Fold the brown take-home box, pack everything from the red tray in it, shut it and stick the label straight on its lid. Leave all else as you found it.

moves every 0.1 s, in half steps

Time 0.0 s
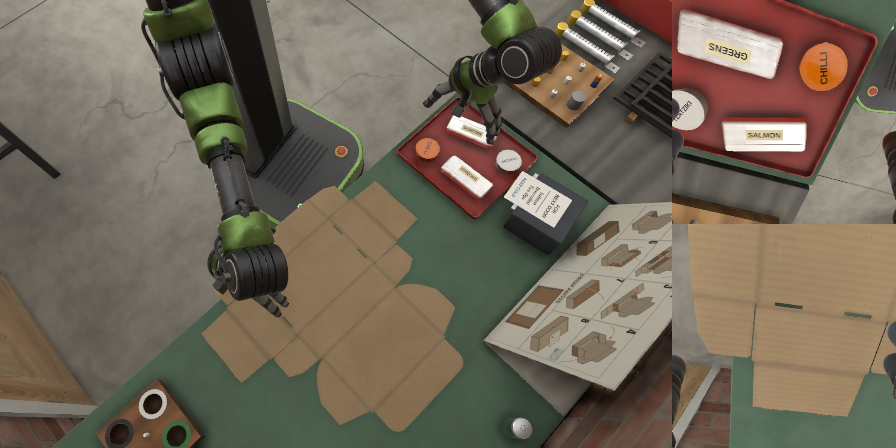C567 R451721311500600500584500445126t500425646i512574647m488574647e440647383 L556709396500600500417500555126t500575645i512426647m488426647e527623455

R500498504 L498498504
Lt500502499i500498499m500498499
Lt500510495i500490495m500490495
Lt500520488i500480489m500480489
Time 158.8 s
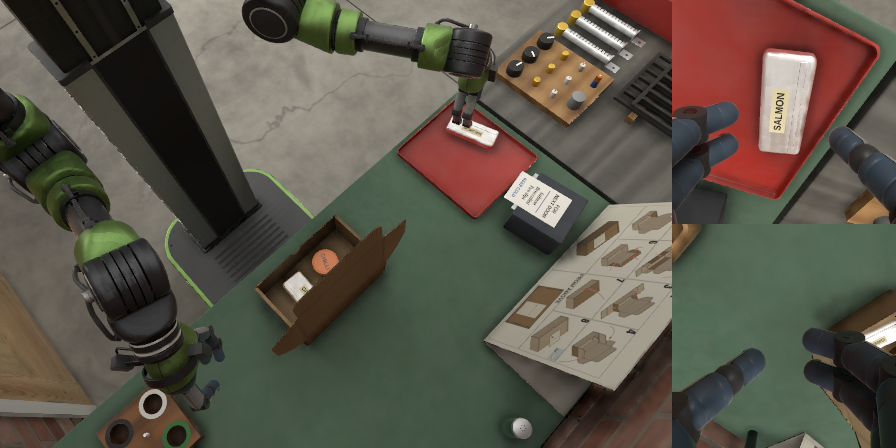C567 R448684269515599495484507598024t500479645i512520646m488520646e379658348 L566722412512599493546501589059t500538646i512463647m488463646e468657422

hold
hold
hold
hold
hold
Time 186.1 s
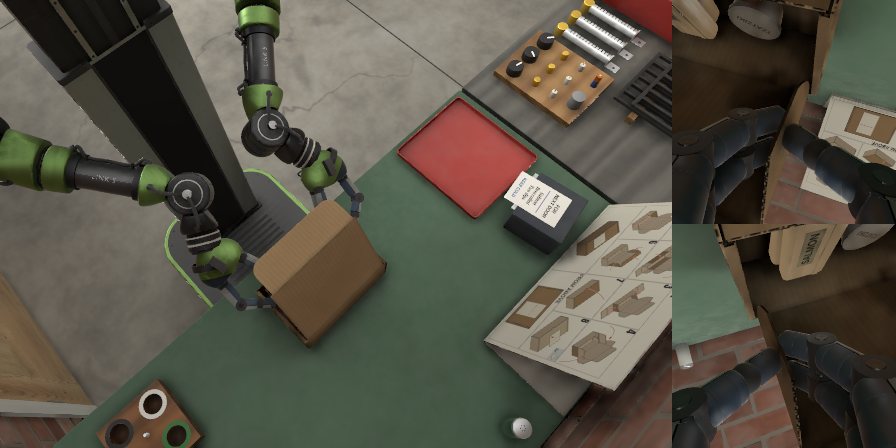C567 R463716305578543455557479579000t500491645i512505645m488505647e351654351 L499716340544543421580521556000t500506644i512493646m488492646e456653453

R483548515459492466500 L486548519465508461500
R487540511464492471500 L489540513469508465500
R493526509474494480500 L491528509478506476500
R496516506483496487500t500510496i500489494m500487493 L494516505487504485500
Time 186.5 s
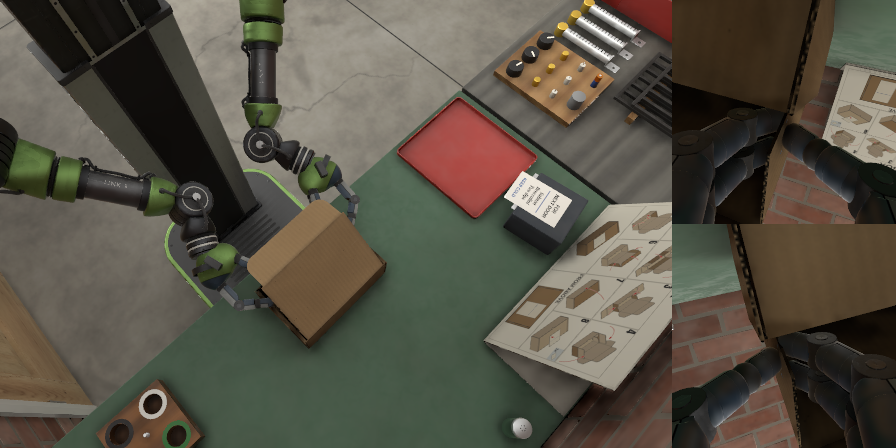C567 R461722307586519452551487585000t500491645i512505645m488505647e355655348 L497722343547519414586512549000t500506644i512493646m488492646e459655448

hold
hold
hold
L500500502
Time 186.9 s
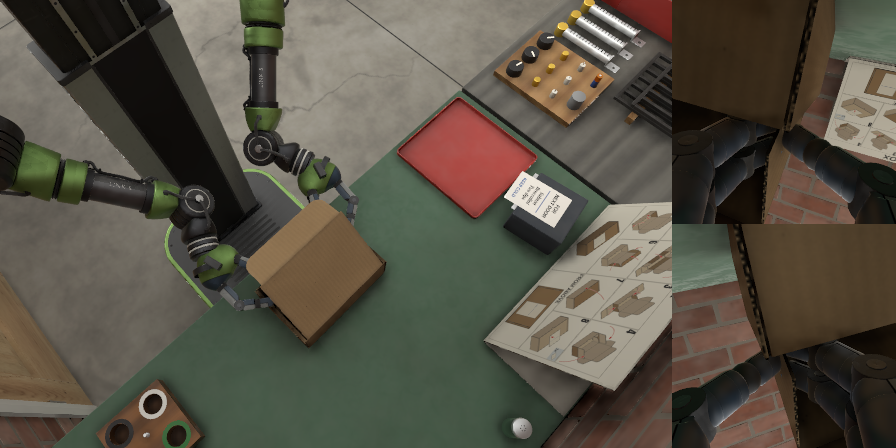C567 R460723307586515452550489586000t500491645i512505645m488505647e357655348 L497723343547515413587511548000t500507644i512493646m488492646e459655447

hold
hold
Rt500505498i500494497m500494497 Lt500495498i500506498m500506497
Rt500499500i500499500m500499500 Lt500501500i500501500m500501500
Rt500498500i500501500m500502500 Lt500502500i500498500m500499500
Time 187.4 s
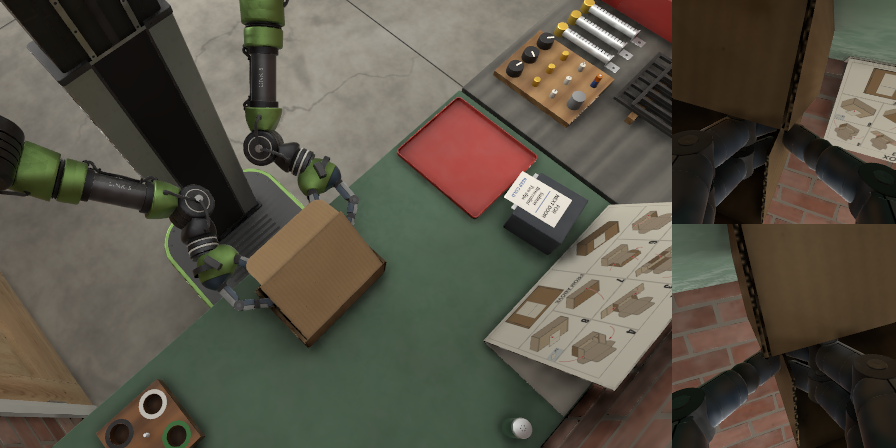C567 R460723307586515452550489586000t500489645i512505646m488505647e357655348 L497723343547515413587511548000t500508644i512492646m488491647e459655447

Rt500498500i500503500m500503500 Lt500503500i500497500m500497500
Rt500497500i500504500m500504500 Lt500503500i500496500m500496500
Rt500492500i500509500m500511499 Lt500508500i500492500m500492500
Rt500481500i500517501m500519500 Lt500513501i500489500m500490500
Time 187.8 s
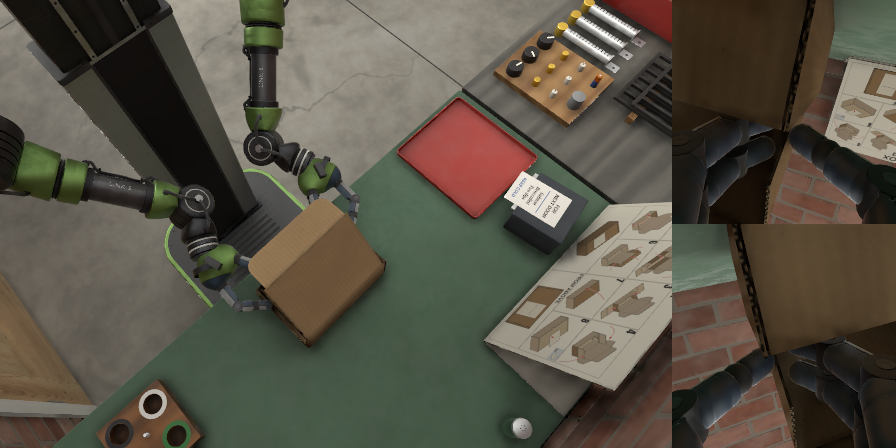C567 R461723307586514452550489586011t500483645i512511645m488512647e357655348 L497723343546515413587511548010t500514644i512487646m488486647e459655447

Rt500471499i500524501m500522500 Lt500513501
Rt500470499i500527501m500526500 Lt500507501
Rt500474500i500530500m500528499 Lt500501500
Rt500481501i500526500m500526500 Lt500499500
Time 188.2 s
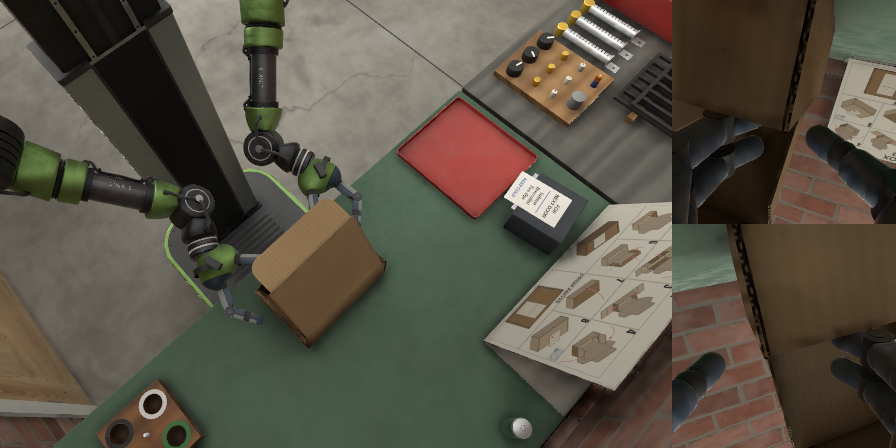C567 R461723307586514452550489586076t500450645i512543647m488542647e357655348 L497723343546515413587511548026t500523645i512480646m488479647e459655447

Rt500491501
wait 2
Rm500501499
R498498502 L498498502
R492496505 L495496510
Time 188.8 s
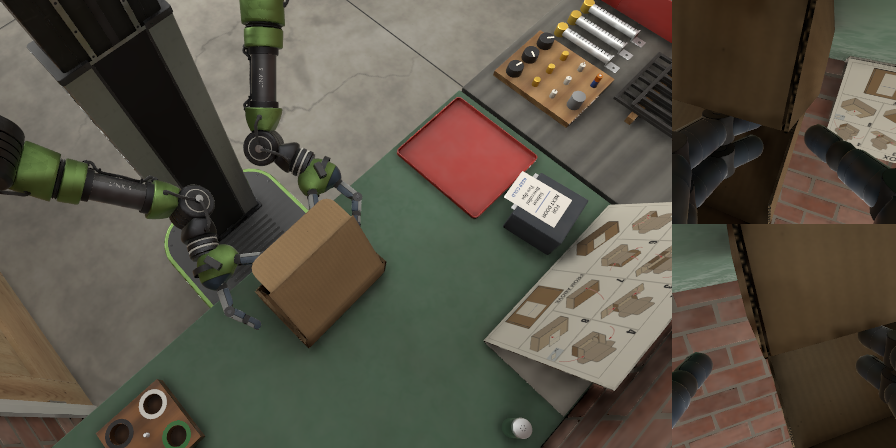C567 R461723307586514452550489586095t500444646i512555647m488555647e357655348 L497723343546515413587511548026t500522645i512479646m488479647e459655447

R479492512 L490492521
R461486513 L489486539
R439480509 L491480559
R422476494500500504500 L508476575502500500500
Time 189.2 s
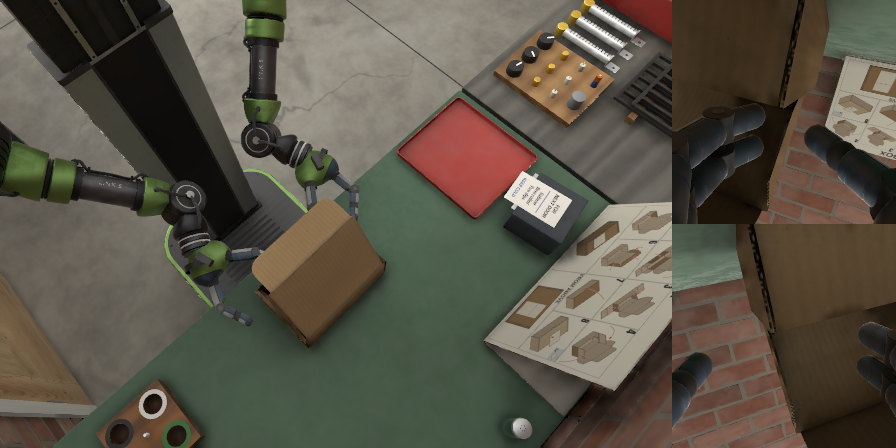C567 R455721308586515452550489586095t500444646i512555647m488555646e352654347 L495721348547516413587511548026t500522645i512479646m488479647e461654452

R414474475501500510500 L531476581506500504500
R419470457502500524500 L553476567517498513500
R434466448503500540500 L567474544528498524500
R452460448502500554500 L573472516538498531500
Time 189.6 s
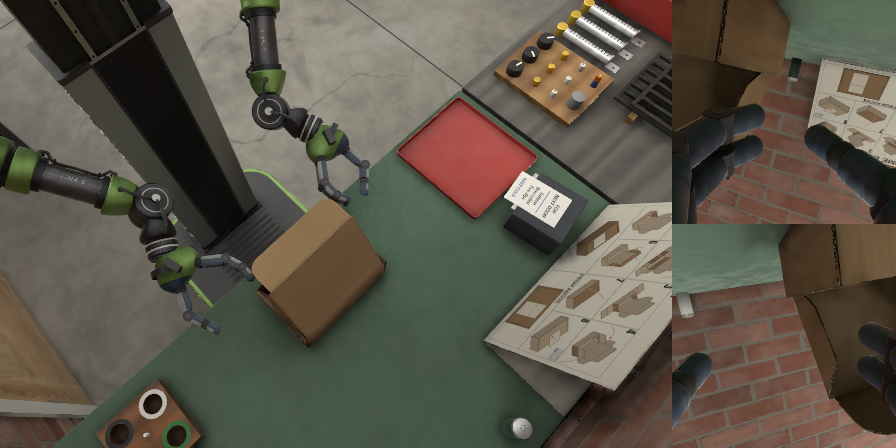C567 R442717303584526452551494586095t500444646i512555647m488555646e338648354 L502718359546526415586513550026t500522645i512479646m488479647e452648465

R470458451503496562500 L573468496543498536500
R485456459503492564500 L572468484545498536500
R497454466503486564500 L572468476547500536500
R506448474501478566500 L571476470549502538500
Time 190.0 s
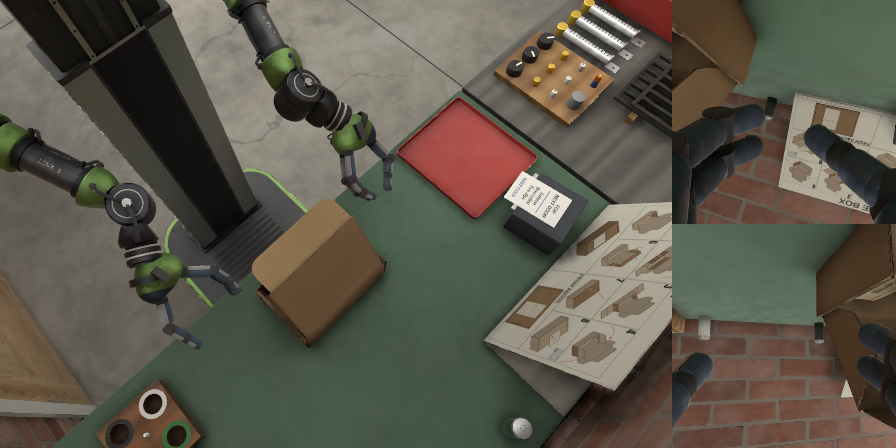C567 R438711296571554455547511588095t500444646i512555647m488555646e336645367 L514714359539555426581517556026t500522645i512479646m488479647e437649459

R511442483503470566500 L565482461549504542500
R515438489502464568500 L556494450546506546500
R517434491505458567500 L545508438542508550500
R519434492508454569500 L536520423540508551500
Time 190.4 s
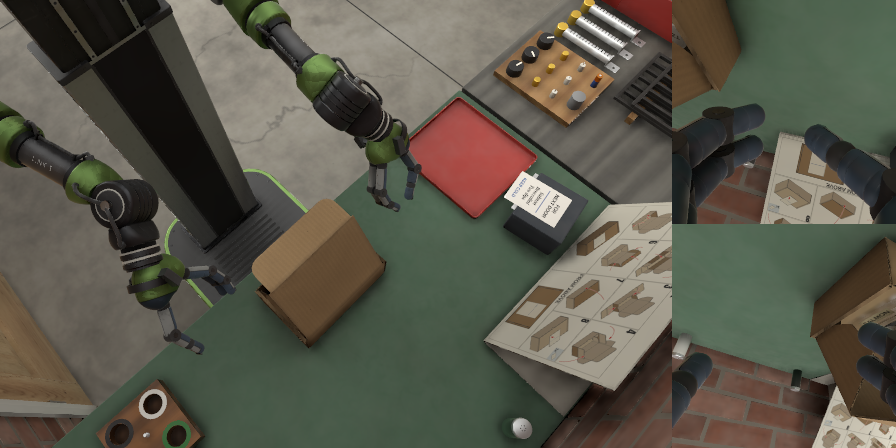C567 R440701293552579468523523594095t500444646i512555647m488555646e341647369 L524713352521580443578522559026t500522645i512479646m488479647e446656440

R521430492513448567500 L533528410540508555500
R534434501518440570500 L528534400539508557500
R551438514524432568500 L523540392539506561500
R579450537531426567500 L501542390535504561500
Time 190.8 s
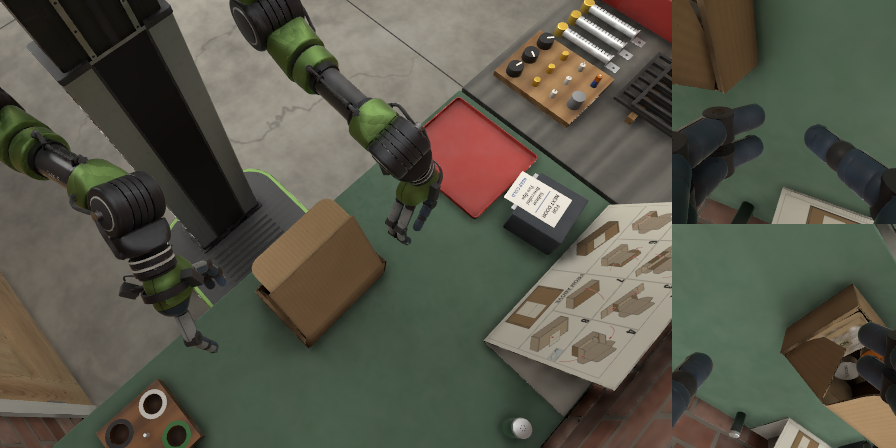C567 R444691293524596488484516597095t500444646i512555647m488555646e356654362 L529720336490592462571533562026t500522645i512479646m488479647e467656413

R608466559537422563500 L471546391527502558500
R626486577543428558500 L446544405516500549500
R636506583548440552500 L434540426509500539500
R634530581548458546500 L442528451502498526500
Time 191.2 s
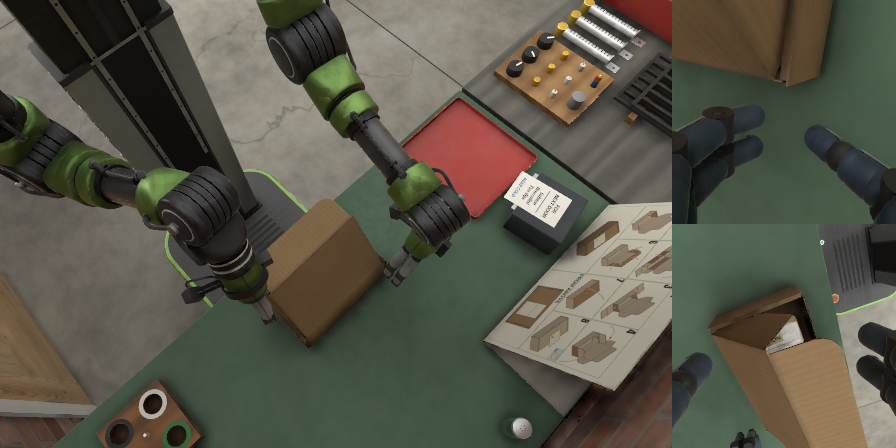C567 R463688304490599513446484583095t500444646i512555647m488555646e384657346 L522727319462588473560546566026t500522645i512479646m488479647e483647390

R626550573547476542500 L462516473
R604558559537490535500 L481508488500500506500
R575548542526496524500 L490502497500500502500
R544532526515500515500 L496500500
